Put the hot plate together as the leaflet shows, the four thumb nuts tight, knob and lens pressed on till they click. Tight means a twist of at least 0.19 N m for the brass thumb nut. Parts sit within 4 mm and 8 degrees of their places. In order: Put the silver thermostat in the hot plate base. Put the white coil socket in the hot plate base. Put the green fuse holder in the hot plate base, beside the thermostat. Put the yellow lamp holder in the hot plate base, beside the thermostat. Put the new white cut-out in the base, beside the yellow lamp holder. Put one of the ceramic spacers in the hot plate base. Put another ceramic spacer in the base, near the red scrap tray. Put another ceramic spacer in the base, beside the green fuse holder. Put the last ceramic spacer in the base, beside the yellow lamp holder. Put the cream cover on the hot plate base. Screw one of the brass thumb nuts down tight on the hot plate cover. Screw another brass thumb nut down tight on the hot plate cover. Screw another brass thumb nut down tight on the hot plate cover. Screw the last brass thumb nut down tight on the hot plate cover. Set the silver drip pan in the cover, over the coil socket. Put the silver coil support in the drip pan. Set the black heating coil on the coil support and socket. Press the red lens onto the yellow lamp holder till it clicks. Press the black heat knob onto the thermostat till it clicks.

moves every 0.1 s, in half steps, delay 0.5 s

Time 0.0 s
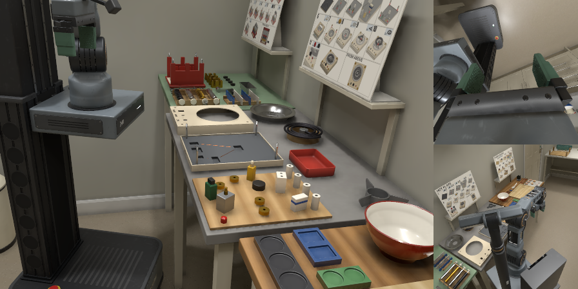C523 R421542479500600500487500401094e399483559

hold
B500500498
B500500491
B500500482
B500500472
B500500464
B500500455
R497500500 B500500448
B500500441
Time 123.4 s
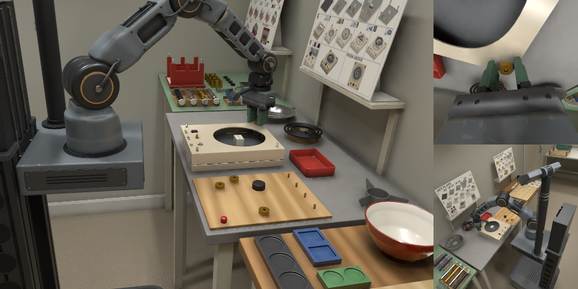C523 R536607553500600499429500570031e477512515

R500500500500382500500
R500500500500382500500
R500500500500382500500
R500500500500382500500
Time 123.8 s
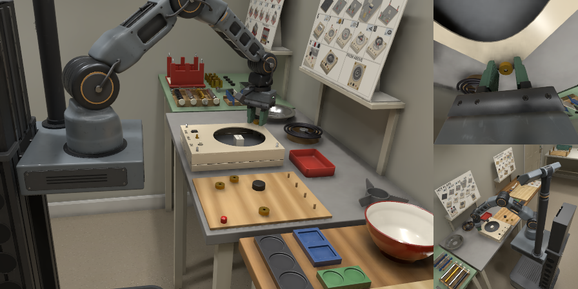C523 R536607553500600499410500543031e477512515

R502500499500384500500
R502500499500384500500
R500500500500382500500
R498500501500382500500
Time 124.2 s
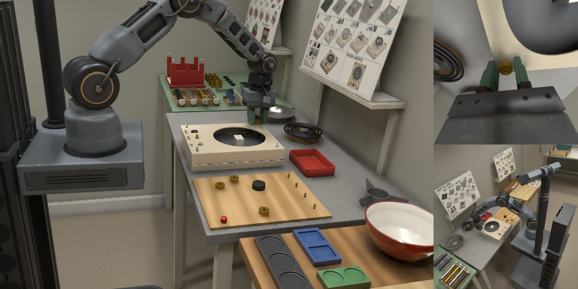C523 R536607553500600499408500460031e477512515

R500498500500382500500
R500498500500382500500
R500500500500382500500
R500500500500384500500
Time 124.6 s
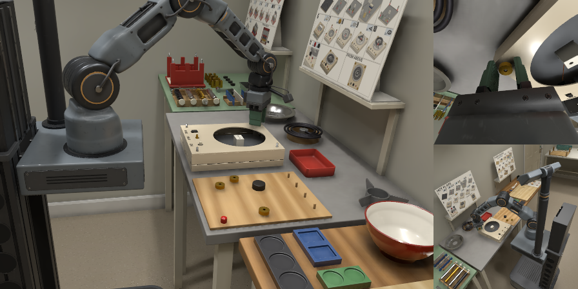C523 R536607553501600500470500405031e477512515

R500500500499384498500
R500500500499382498500
R498500501500382500500
R500500500500382500500
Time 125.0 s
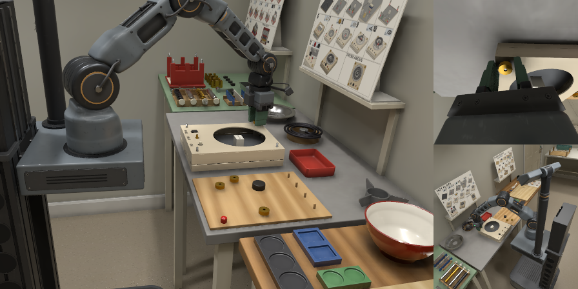C523 R536607553500600501553500415031e477512515

R499500498500382500500
R499500498500382500500
R500500500500408500469
R500500500500454500500
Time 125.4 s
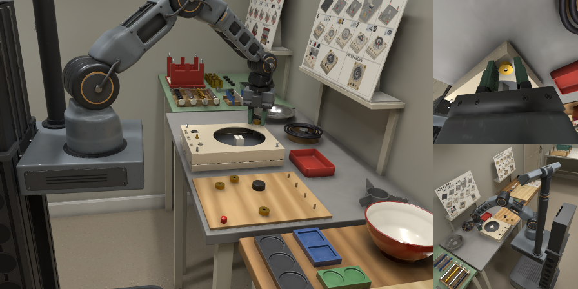C523 R536607553500600500599500484031e477512515

R500500500
hold
hold
hold
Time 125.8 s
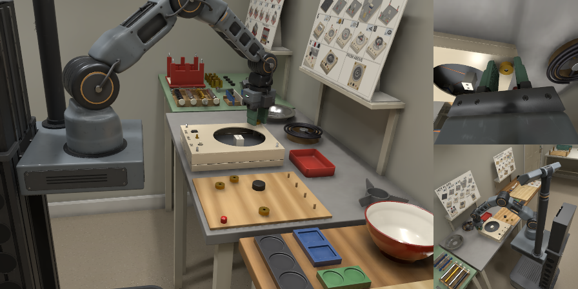C523 R536607553499600500578500563031e477512515

R500500500500526500500
R500500500500570500500
R500500500500604500500
R500500500500616500500
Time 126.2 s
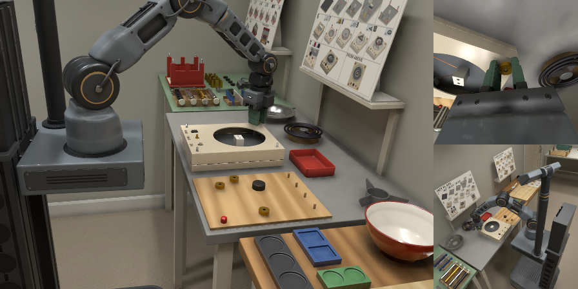C523 R536607553499600500570500571023e477512515

R500500500500618500500
R499500498500618500500
R499500498500618500500
R499500498500618500500
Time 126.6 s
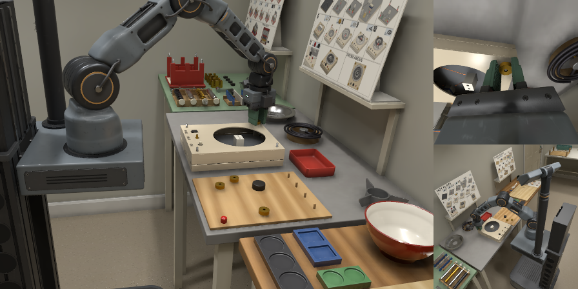C523 R536607553500600501589500545022e477512515

R499500498500618500500
R499500498501618502500
R499498498501618502500
R499498498501618502500
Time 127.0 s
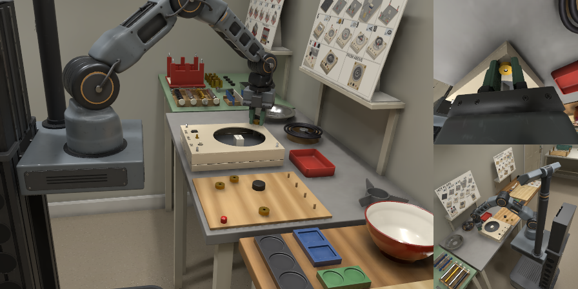C523 R536607553500600501592500462022e477512515

R499498498501618502500
R499498498500618500500
R499498498500618500500
R499498498500616500500
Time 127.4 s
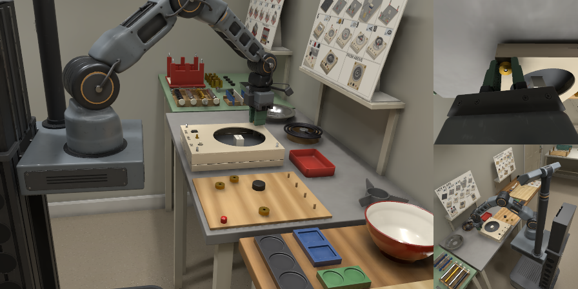C523 R536607553501600500532500405022e477512515

R499498498500616500500
R499498498500618500500
R500498500500618500500
R500498500500618500500
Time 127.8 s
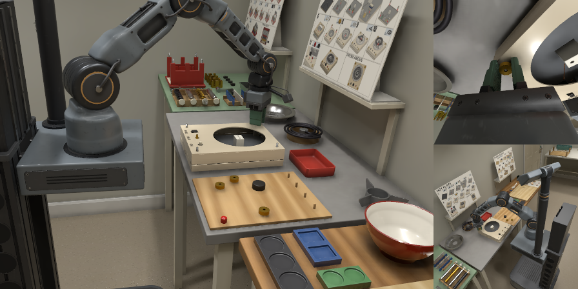C523 R536607553501600500449500414022e477512515

R500498500502618499500
R500498500502618499500
R500498500500592500500
R500498500500546500500
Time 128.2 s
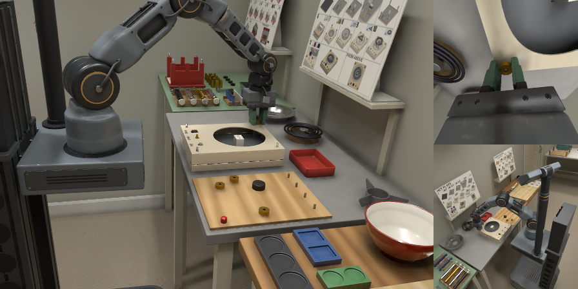C523 R536607553500600499402500482022e477512515

hold
R500498500500502500500
hold
hold
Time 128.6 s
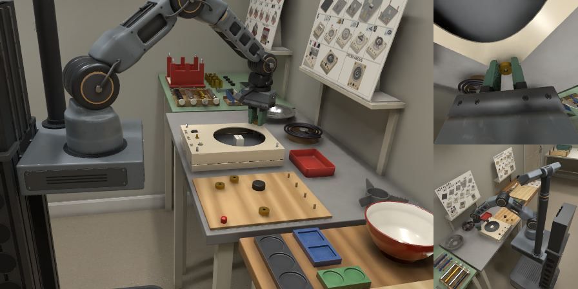C523 R536607553500600499421500561022e477512515

R500498500500500500515
R500498500500500500509
hold
hold
hold
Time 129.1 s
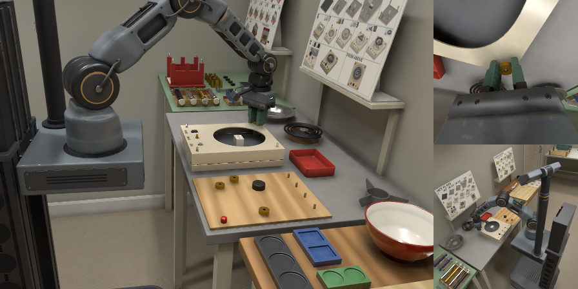C523 R536607553500600499429500570022e477512515

hold
R499500498500474500500
R499500498500428500500
R500500500500396500500
R500500500500384500500
R500500500500382500500
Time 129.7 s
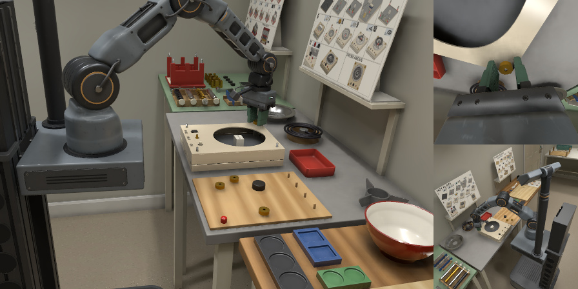C523 R536607553500600499429500570031e477512515

R500500500500382500500
R502500499500382500500
R502500499500382500500
R500500500500382500500
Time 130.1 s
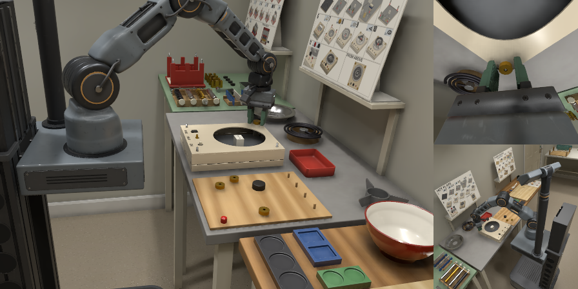C523 R536607553500600499403500523031e477512515

R498500501500382500500
R500500500500384500500
R500500500500384500500
R500500500500382500500
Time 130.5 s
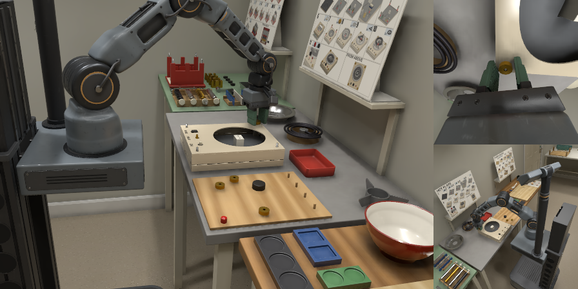C523 R536607553501600500419500441031e477512515

R500500500499382498500
R500500500499382498500
R500500500500382500500
R500500500500382500500
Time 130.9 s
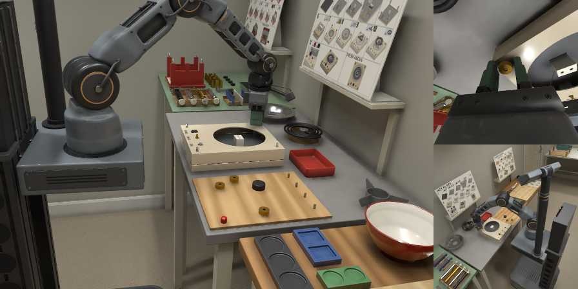C523 R536607553500600500491500400031e477512515

R500500500500382500500
R500500500500382500500
R500500500500384500500
R500500500499384498500
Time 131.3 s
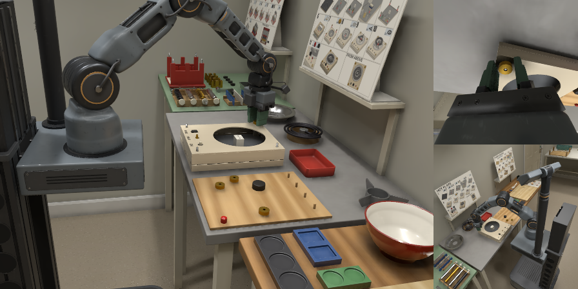C523 R536607553501600500570500428031e477512515

R500500500499382498500
R500500500500408500469
R500500500500454500500
hold
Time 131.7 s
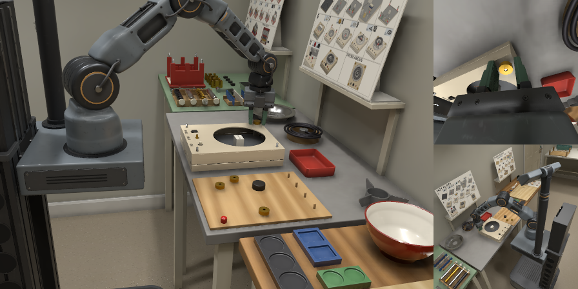C523 R536607553500600501600500506031e477512515

R500498500500498500500
hold
hold
R500500500500526500500
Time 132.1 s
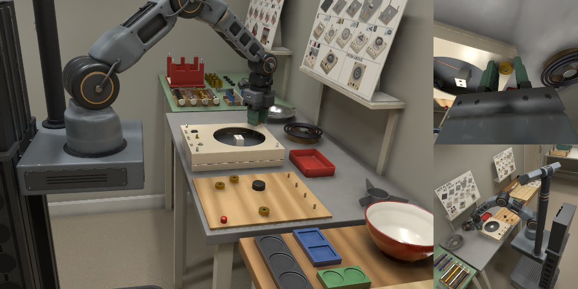C523 R536607553500600500571500570031e477512515

R500500500500572500500
R500500500500606500500
R500500500500616500500
R500500500500616500500
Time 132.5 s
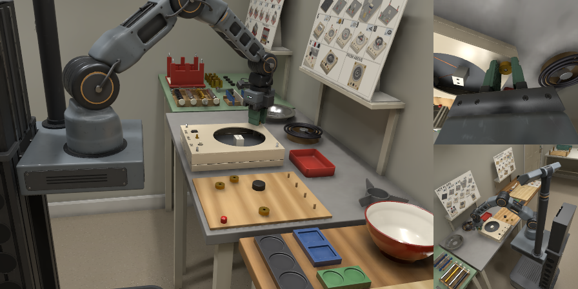C523 R536607553500600500570500572022e477512515

R500500500500618500500
R500498500500618500500
R500498500500618500500
R500498500500618500500
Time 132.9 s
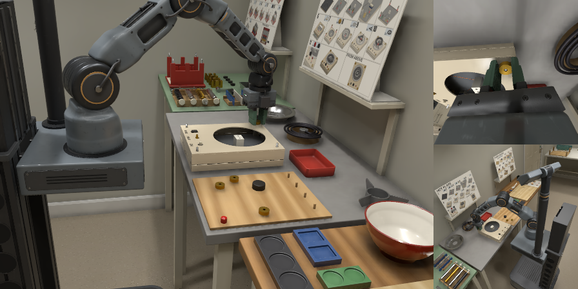C523 R536607553500600500597500525022e477512515

R500498500500618500500
R500498500502618499500
R499498498502618499500
R499498498500618500500
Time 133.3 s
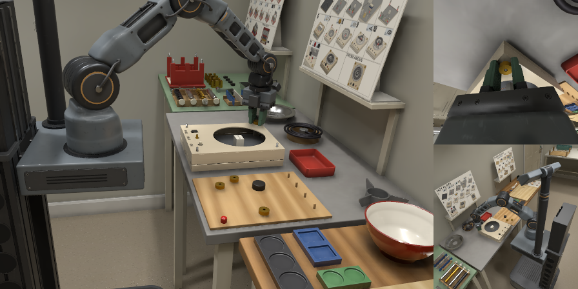C523 R536607553500600500582500443022e477512515

R499498498501618502500
R499498498501616502500
R499498498500616500500
R499498498500618500500
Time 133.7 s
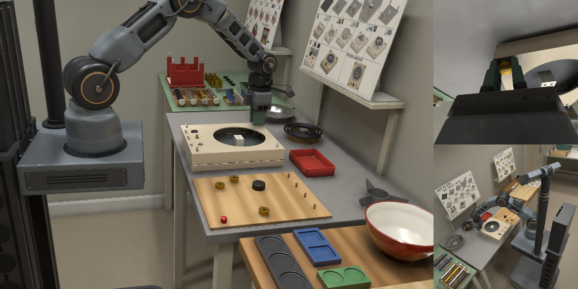C523 R536607553501600500511500401022e477512515

R499498498500618500500
R499498498500618500500
R499498498500618500500
R499498498500618500500
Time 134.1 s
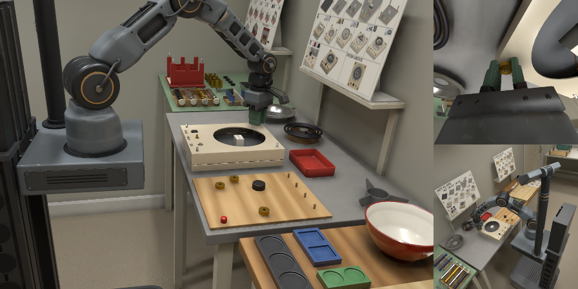C523 R536607553500600500432500426022e477512515

R499498498500618500500
R500498500500594500500
R500498500500550500500
hold
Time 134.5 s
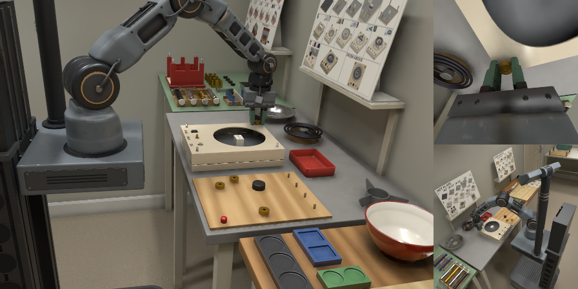C523 R536607553500600499400500503022e477512515

hold
hold
R500498500502500499515
R500498500502500499508
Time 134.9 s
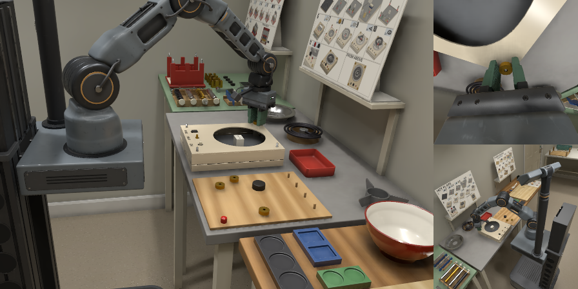C523 R536607553500600499427500568024e477512515

R500498500500500500500
hold
hold
hold
hold
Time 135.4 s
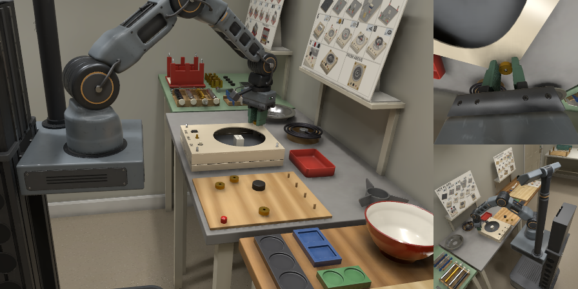C523 R536607553500600500429500570024e477512515

hold
hold
R500502500
hold
R500502500
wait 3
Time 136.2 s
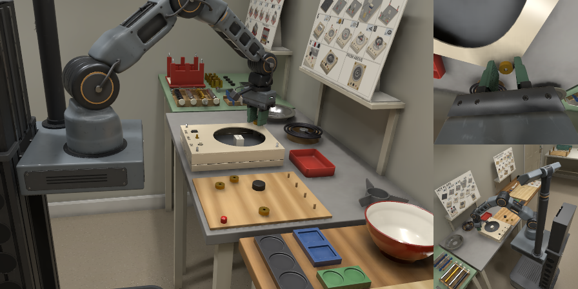C523 R536607553500600500429500570032e477512515

R500486500
R499472496500498500506
R493464476500486500500
R484468450500468500500
R477480421500438500500
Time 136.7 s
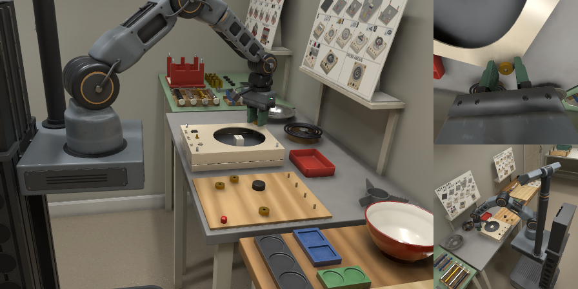C523 R536607553500600500429500570032e477512515

R470492399500412500500
R466498389500400500500
R465498388500396500500
R465500388498394501500
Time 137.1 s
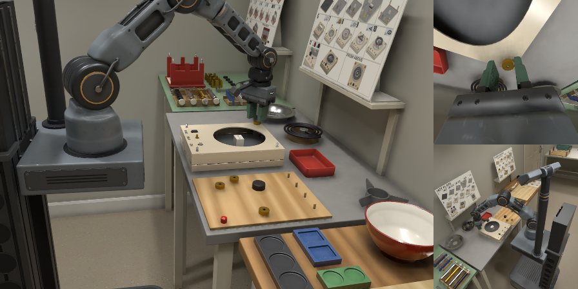C523 R535602550500600500424500565034e475509513

R468500388498394501500
R468500388498396501500
R467500386499396498500
R465500388499394498500
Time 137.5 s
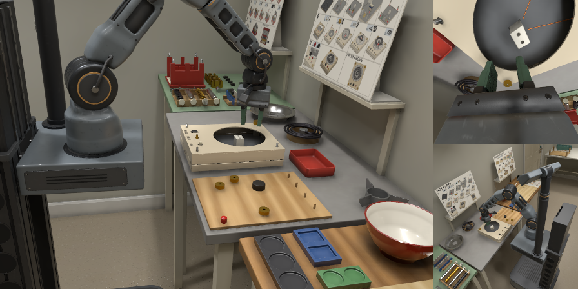C523 R528600529500600500400500507038e469499503

R465502388498398501500
R468516395497416502500
R475532408498436501500
R483544441497464500500
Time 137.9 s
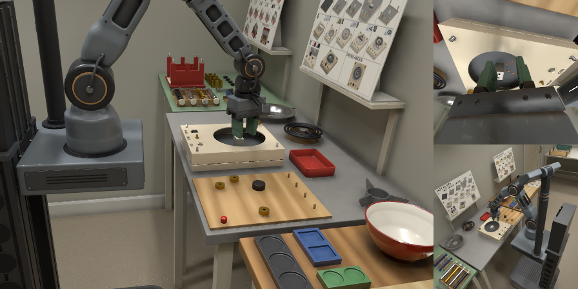C523 R521600505500600500423500436038e463493492

R493548473
R500540493
R500526497
R500512500500500500500
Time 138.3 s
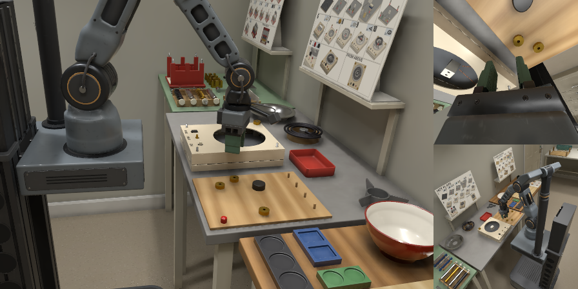C523 R514603483500600500479500402038e458490483

hold
hold
hold
hold
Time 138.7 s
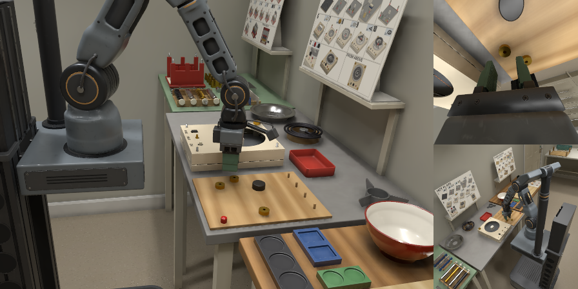C523 R512611477500600499489499401038e464493480

R510518498
R520536498
R518542497
R507536500
R500520500
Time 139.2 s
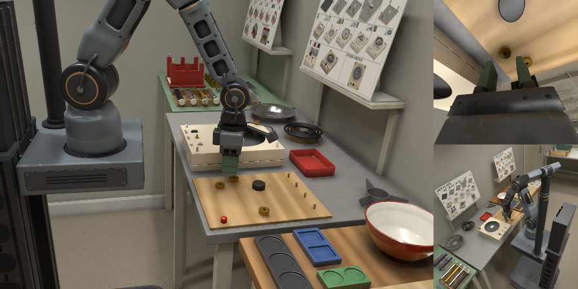C523 R512612478500600499489500401038e465493480

R500508500
hold
R500500500500500500462
hold
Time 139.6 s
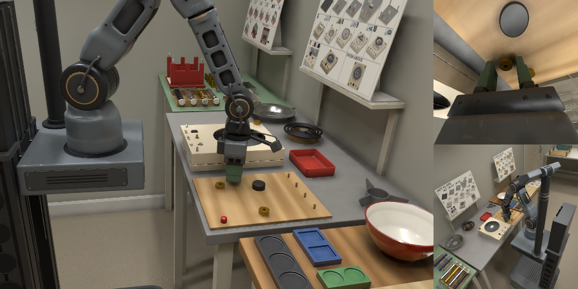C523 R515619477500600500489500401038e471497480

hold
hold
hold
hold
hold
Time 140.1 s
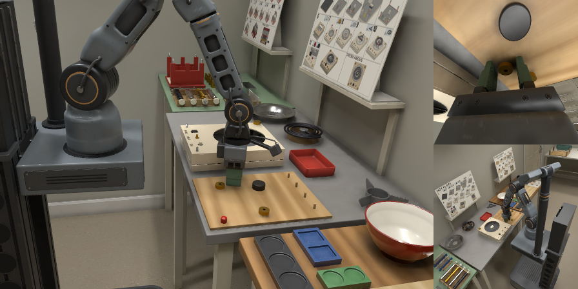C523 R515621477500600500489500401038e473499480

hold
R500494500
R500484500
R500466500
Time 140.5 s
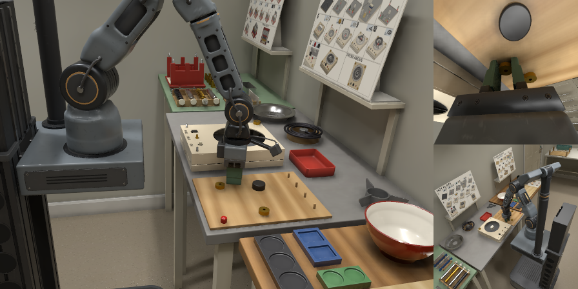C523 R515621477500600499489500401022e473499480

R500448500501496502500
R495440503500474500500
R490440507500448500500
R485452510500420500500
R484464511500402500500
R479474515500394500500
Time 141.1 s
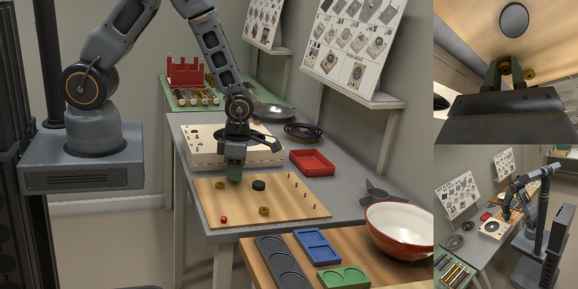C523 R515617477500600499489500401022e470497480

R475478517500392500500
R472484520498392501500
R471488521498392501500
R469492522500392500500
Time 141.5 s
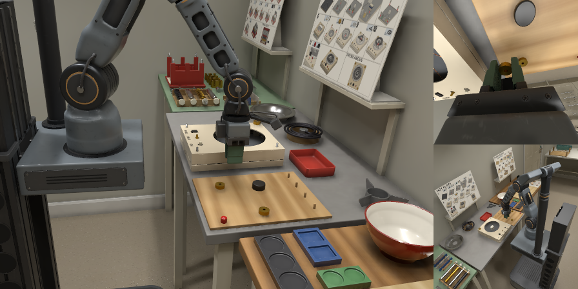C523 R513605478500600500524500403022e460491481

R468494520500392500500
R468498520500392500500
R469500522500392500500
R469500522501392502500
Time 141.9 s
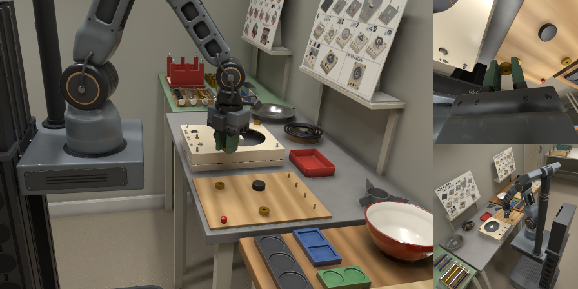C523 R508601482500600500585500448022e453488482

R468498520500392500500
R468498520500392500500
R468500520500396500500
R469506522500412500500
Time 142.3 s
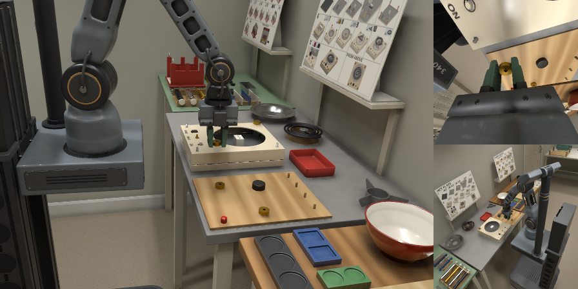C523 R502600486501600500597499524022e447486483

R472512520500434500500
R481516511500464500500
R492516503501488502500
R500510500501498502500
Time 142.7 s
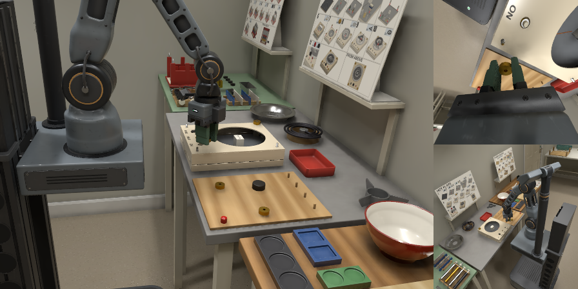C523 R495600491501600500551500586022e442484484

hold
hold
R500500500
hold
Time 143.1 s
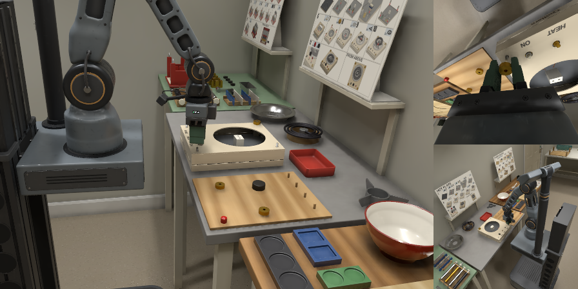C523 R489602494501600500505500600022e440484485

hold
R500506500
R501512502
R501512502
R501510502499500498500
R500510500
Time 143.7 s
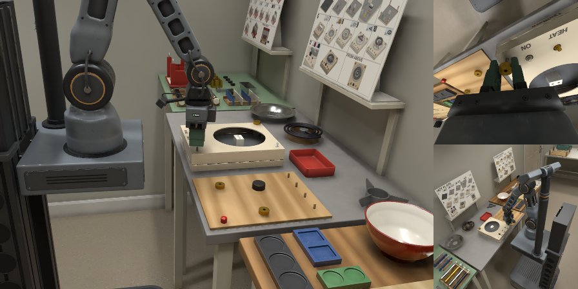C523 R489603495500600500504500600022e442484485

R500510500
R500506500
hold
hold
